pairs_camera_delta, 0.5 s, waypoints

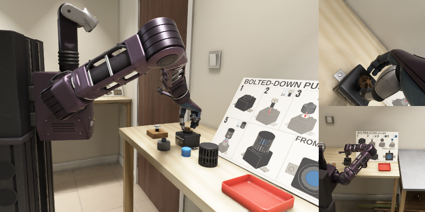R 110 77 824, -3 99 15, 82 -7 57, 36, tips 13 15 105, 20 64 105, 5 63 105, -9 34 55, -18 32 50. Base. Camera 1128, 3 -99 -16

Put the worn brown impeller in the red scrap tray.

position x=+0 y=+3 z=+1 grip=-3 thumb thumb_x=+0 thumb_y=+1 thumb_z=-1 index index_x=+0 index_y=-5 index_z=+0 middle middle_x=+0 middle_y=-3 middle_z=+0 ring ring_x=+0 ring_y=+0 ring_z=+0 little little_x=+0 little_y=+0 little_z=+0 | base forward=+0 left=+0 turn_left=+0.0
